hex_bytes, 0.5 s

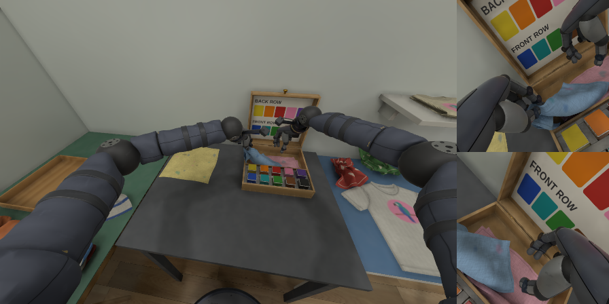R 244 474 560, -7 99 -14, -16 13 98, 39, tips 15 20 124, 24 74 125, 6 74 125, -10 40 66, -21 39 60. L 80 445 515, 18 98 6, -22 10 -97, 0, tips 20 -52 120, 30 -57 126, 5 -44 120, -10 -43 56, -22 -42 51. Base. Head 5 42. Camera 1371, 0 67 74, 100 0 0

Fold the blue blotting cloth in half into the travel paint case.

7CB7BA7BE76783985D9708008008008008008008008008008008008008008008008169625BB802815929FFF800800800800800800800800800800800800800800800800800800800800
